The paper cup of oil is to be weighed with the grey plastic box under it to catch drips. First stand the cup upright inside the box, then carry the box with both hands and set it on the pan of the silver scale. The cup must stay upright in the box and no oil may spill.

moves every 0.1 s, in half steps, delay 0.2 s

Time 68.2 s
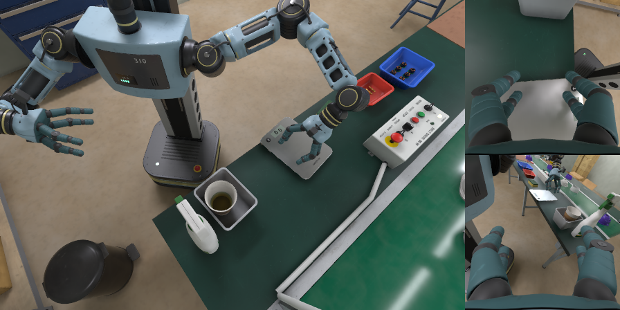C564 R406628329592539510523470407112t519434631i519566631m481566631r481434631e322657369 L555660336449583476437484576068t519542631i519458632m481458631r481542631e547602416

L565520621489490488500i500491499
L562518612490492490500
L550514591492492491500
L535510566493496493500
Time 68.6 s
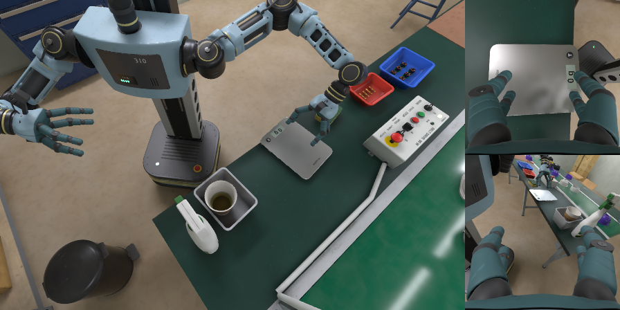C564 R406628329592539510523470407112t519434631i519566631m481566631r481434631e322657369 L567663356456583466432494573094t519555631i519445632m481445631r481555631e541607432

L520506539
hold
hold
L500498503
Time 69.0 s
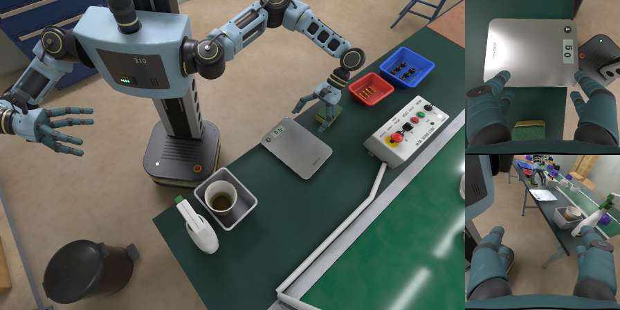C564 R406628329592539510523470407112t519434631i519566631m481566631r481434631e322657369 L574665368461583461429500571096t519556631i519444631m481444631r481556631e537609438

hold
hold
L510502490
L520510481503498500500
L520530478
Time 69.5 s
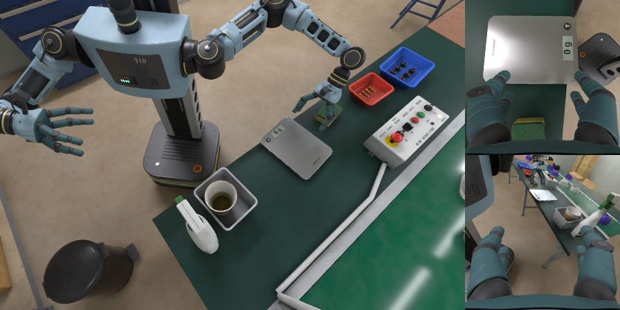C564 R406628329592539510523470407112t519434631i519566631m481566631r481434631e322657369 L575665369461584461429500571096t519556631i519443631m481444631r481556631e537609438

L516548482
L505554487
L496548490
L486530488
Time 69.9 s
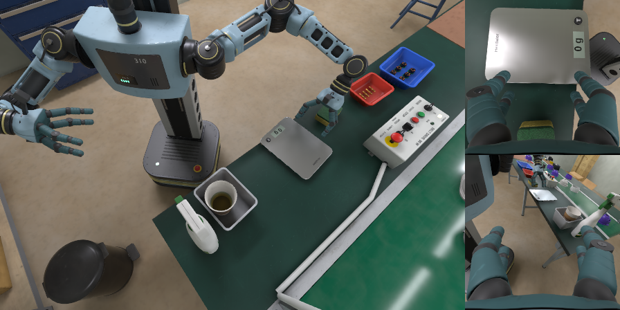C564 R406628328592539510523470407112t519434631i519566631m481566631r481434631e322657369 L578670365461584462429499570096t519556631i519443631m481444631r481556631e540611435

L476514481
L464504471
L453500459
L442498447
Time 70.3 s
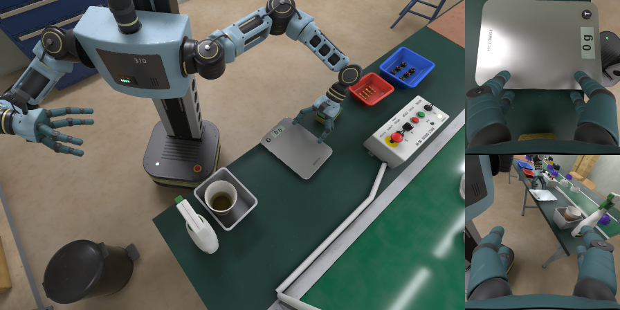C564 R406628329592539510523470407112t519434631i519566631m481566631r481434631e322657369 L576676363462584462429499570096t519556631i519443631m481444631r481556631e541613434

L434498439
L428498436
L428498436
L428498436
